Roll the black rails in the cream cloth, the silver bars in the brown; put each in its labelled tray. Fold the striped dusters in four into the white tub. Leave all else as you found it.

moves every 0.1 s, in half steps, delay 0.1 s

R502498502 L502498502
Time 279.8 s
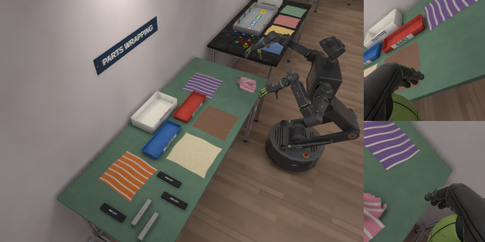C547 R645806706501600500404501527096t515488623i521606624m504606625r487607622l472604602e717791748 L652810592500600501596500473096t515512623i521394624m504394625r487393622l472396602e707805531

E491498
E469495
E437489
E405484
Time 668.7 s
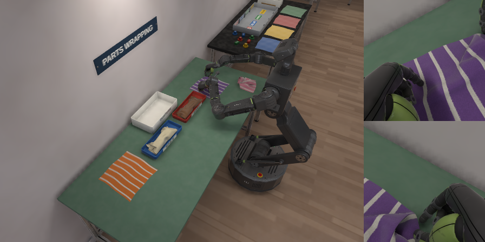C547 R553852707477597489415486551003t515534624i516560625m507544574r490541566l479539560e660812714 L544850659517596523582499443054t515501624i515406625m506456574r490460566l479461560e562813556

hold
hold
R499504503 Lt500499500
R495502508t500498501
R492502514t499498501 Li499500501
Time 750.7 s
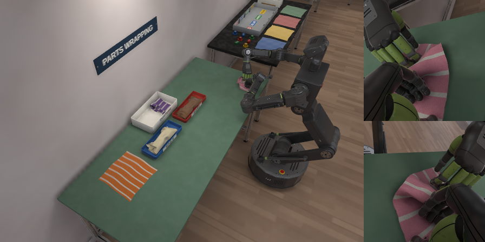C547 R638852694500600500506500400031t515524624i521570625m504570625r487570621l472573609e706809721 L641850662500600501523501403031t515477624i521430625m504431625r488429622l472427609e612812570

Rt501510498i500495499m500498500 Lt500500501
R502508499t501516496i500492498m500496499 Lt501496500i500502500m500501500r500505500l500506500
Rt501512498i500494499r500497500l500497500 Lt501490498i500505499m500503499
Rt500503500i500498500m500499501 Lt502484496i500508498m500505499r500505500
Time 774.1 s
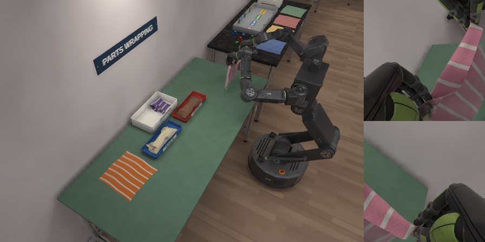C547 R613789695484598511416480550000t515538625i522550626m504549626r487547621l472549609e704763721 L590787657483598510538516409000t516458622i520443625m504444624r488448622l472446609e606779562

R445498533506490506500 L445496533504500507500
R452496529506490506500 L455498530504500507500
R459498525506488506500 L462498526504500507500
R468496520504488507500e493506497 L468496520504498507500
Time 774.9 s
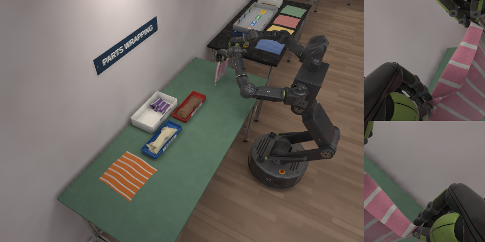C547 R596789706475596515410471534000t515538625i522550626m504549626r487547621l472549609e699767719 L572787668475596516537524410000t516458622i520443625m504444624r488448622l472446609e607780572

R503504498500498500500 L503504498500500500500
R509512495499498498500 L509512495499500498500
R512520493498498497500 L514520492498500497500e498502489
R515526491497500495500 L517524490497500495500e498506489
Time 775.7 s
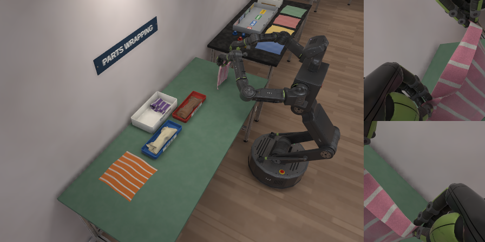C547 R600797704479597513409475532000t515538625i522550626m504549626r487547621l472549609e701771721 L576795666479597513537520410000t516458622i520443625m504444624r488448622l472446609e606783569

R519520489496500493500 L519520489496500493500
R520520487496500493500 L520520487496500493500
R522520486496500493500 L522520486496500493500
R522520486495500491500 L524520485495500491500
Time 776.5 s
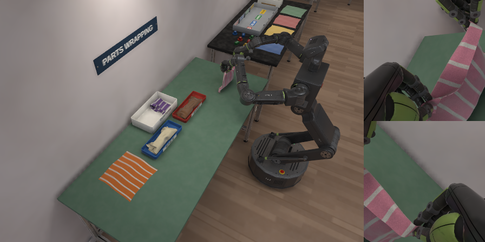C547 R609807698489599507407488533000t515538625i522550626m504549626r487547621l472549609e704773724 L585805660489599507539511409000t516458622i520443625m504444624r488448622l472446609e606788564

R524520485496500493500 L524520485496500493500
R522522486496500493500 L524522485496500493500
R524522485495500491500 L524522485495500491500
R526524484495500491500 L525524487495500491500
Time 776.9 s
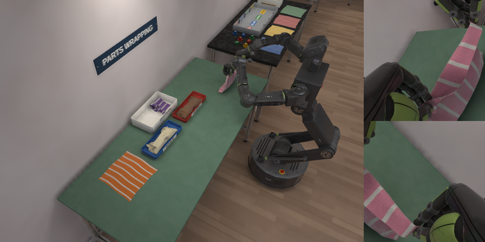C547 R614813695494600503406494534000t515538625i522550626m504549626r487547621l472549609e706775725 L591811657494600504540506408000t516458622i520443625m504444624r488448622l472446609e606790561

R524524485495500491500 L525524487495500491500
R524524485495500491500 L526524484495500491500
R526524484495500491500 L525524483495500491500
R526526484495500491500 L526524484495500491500
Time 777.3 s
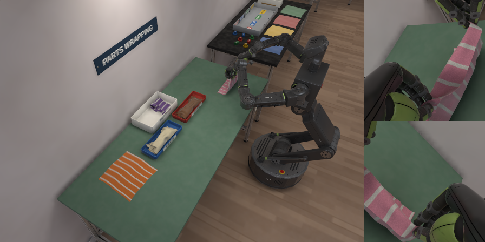C547 R620818691501600499406501534000t515538625i522550626m504549626r487547621l472549609e707777725 L596816654501600500540499408000t516458622i520443625m504444624r488448622l472446609e607793559

R524526485495500491500 L526524484495500491500
R524524485495500491500e504504502 L526524484495500491500e501504490
R526524484495500491500 L524524485495500491500
R526524484494500490500 L525524487494500490500
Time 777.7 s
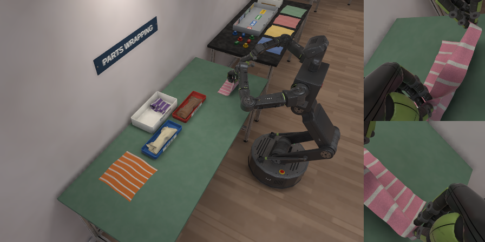C547 R625825688507600495406509534000t515538625i522550626m504549626r487547621l472549609e708779726 L602822650508600496540493409000t516458622i520443625m504444624r488448622l472446609e607795557

R526526484494500490500 L526526484494500490500
R524526485494500490500 L526526484494502490500
R524526485494500490500 L526526484494500490500
R524526485494500490500 L524526485492500491500
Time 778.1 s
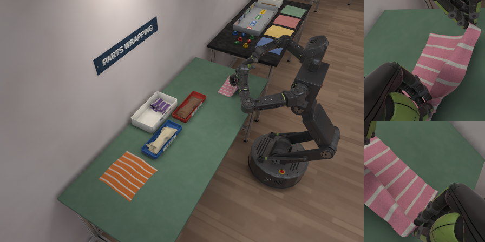C547 R631831685515598491407517533000t515538625i522550626m504549626r487547621l472549609e709781727 L607828647515598491538486409000t516458622i520443625m504444624r488448622l472446609e607797555

R524526485493500488500 L524526485492500491500
R522524486494500490500 L522524486494500490500
R519522489494500490500 L519522489494500490500
R517520490494500490500 L517520490494500490500
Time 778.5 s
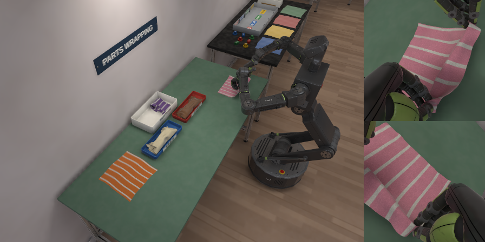C547 R636837681523596486409526532000t515539625i522550626m504549626r487547621l472549609e709784727 L612834644523596486537478410000t516458622i520443625m504444624r488448622l472446609e608800554

R514520492495500491500 L516518492495500491500
R512516493496500493500 L512514493496500493500
R509508495 L509510495497500495500
R505502497 L505504497
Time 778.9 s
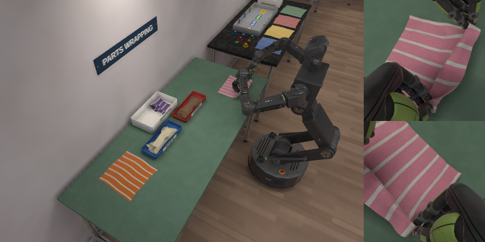C547 R639841680529594482411533531000t515539625i522550626m504549626r487547621l472549609e709787727 L615838642529594482536472411000t516458622i520443625m504444624r488448622l472446609e608802554

hold
hold
hold
R502504499 L502504499501500502500
R502510499 L503510498
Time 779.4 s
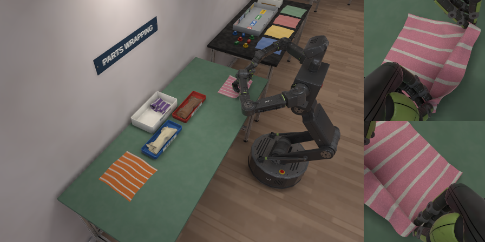C547 R639841680529594482411533531000t515539625i522550626m504549626r487547621l472549609e709787727 L615839642529594482536472411000t516458622i520443625m504444624r488448622l472446609e609802554

R505514497501498502500 L504514495502500503500
R507518496502498503500e503506501 L506518494503500505500
R509520495504500507500e507502503 L509520495504500507500
R509518495505500509500e510504505 L510520494505500509500
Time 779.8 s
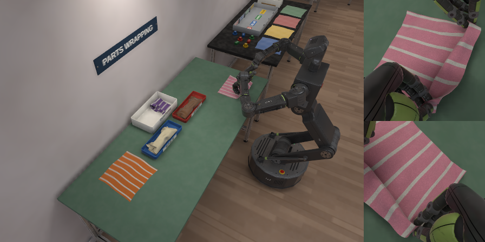C547 R640846679526595484410530531000t515539625i522550626m504549626r487547621l472549609e710788727 L616844641526595484537475410000t516458622i520443625m504444624r488448622l472446609e609805551

R513518494508500514500e512512504 L512518493508500514500
R514518492511500519500 L514516492513500518500
R514512492510500517500 L514510492512500516500
R510506494507500512500 L510506494507500512500
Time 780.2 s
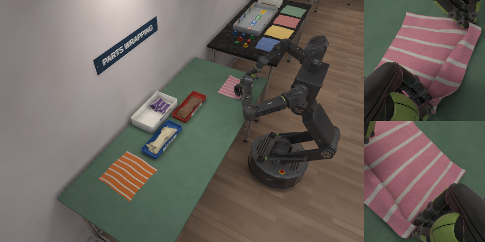C547 R641849678516598490407519532000t515539625i522550626m504549626r487547621l472549609e712790728 L618847640516598491539486409000t516458622i520443625m504444624r488448622l472446609e611807547

R505502497504500507500 L505504497
hold
hold
hold
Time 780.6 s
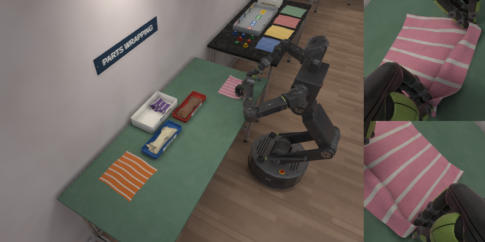C547 R642850677512599493406514533000t515538625i522550626m504549626r487547621l472549609e713792728 L619848640512599493539489409000t516458622i520443625m504444624r488448622l472446609e611808545

R504500500501500502500i498488496m500494497r500501500 L503498498501500502500t501491497i500508498
R506500499t501510496i498497499m500501499r499507502l499506501 L505498497502500503500t500498499i500502499m500498500r499494501l499495501
R506500499502500503500t500493499i499513501m499517501r499515501l498516501 L504498495502500503500t500512502i501491501m500488501r499484501l499486501
R506500499t500482500i499521500m500523501r500522501l499523501 L504498495502500503500t499522502i501483500m500484501r500480500l498480500
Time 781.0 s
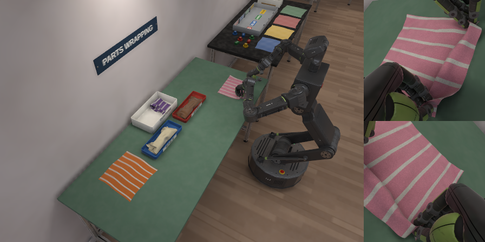C547 R643850677511599493406513533000t515538625i522551626m504550626r487550622l471552610e714792729 L619848639511599494539490409001t516458622i520443625m504443624r487445622l472443610e612808544

R506500499502500503500t500478500i499523500m500525500r500522499l501522499 L505498497502500503500t499523502i501483501m500484501r501487499l500486500
R506500499502500503500t500484501i500516499m500513499r501515499 L504498495500500504500r500490499l501490499
R506498499502500503500t500494500l502507499 L502498496500500504500t500506500l502495499
R506498499 L502498496
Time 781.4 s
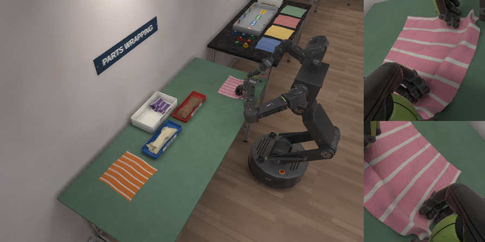C547 R643851677508600495406510533041t515519625i521574626m504575626r487574622l472576609e714792729 L619848638508600495540492409040t515481624i521425626m504426625r488427622l472425610e612808543

R504498500501500502500r500501500 L504498495501500502500r500499500
R504498500 Ll500499500
R506496499501500502500 L502496496501500502500
L502496496
